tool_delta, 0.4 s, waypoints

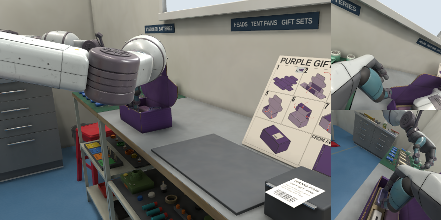R -149 297 1217, -6 100 -2, -47 -1 88, 17, tips 21 32 154, 23 82 155, 9 56 79. L -143 184 1383, 47 58 -67, -82 0 -58, 30, tips 22 -33 153, 30 -83 155, 6 -83 154. Base. Camera 368, -1 26 97, 100 6 0

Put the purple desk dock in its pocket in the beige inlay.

R499500502500500500485t502521495i503481494m500500500 L501501500500500500501t500500500i500500500m500500500 B500500500
